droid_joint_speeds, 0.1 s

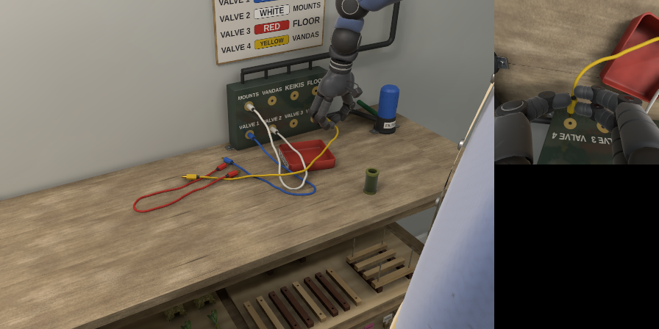R joints 89 70 -119 87 -53 -3 34, 709 -695 56, 14 -3 -99, 29 96 1, 4, tips 0 -20 158, 15 5 160, -15 7 161. Torso joints 881. Camera 99 365 650, 57 -64 -52, -76 -65 -3

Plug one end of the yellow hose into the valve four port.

[-0.06, -0.13, -0.02, -0.22, 0.08, 0.11, -0.14, 1.00, 0.000, 0.000, 0.000, 0.000, 0.000, 0.000, 0.000, 0.000, 0.000, 0.000]
